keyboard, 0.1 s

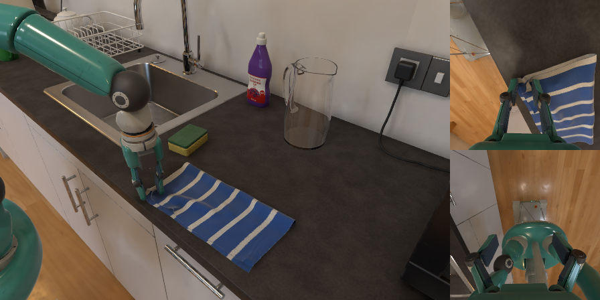R -390 290 191, 0 100 0, -69 0 -73, 96. L -166 487 532, 2 100 1, 89 -2 45, 27. Camera 1444, 0 58 81, 100 1 0

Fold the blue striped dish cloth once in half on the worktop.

L> a1 x3
